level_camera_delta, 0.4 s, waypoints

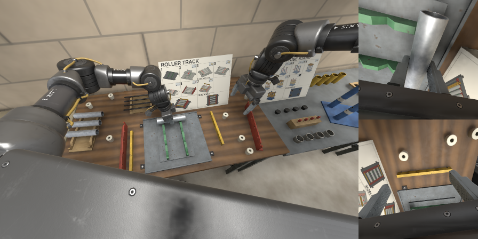R 288 466 396, -8 100 -2, 28 0 -96, 110. L -44 602 389, 21 98 4, -18 0 98, 33. Base. Head 10 57. Camera 666, 0 84 54, 100 0 0

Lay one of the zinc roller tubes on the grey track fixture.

R500500500 L500503499500499500490
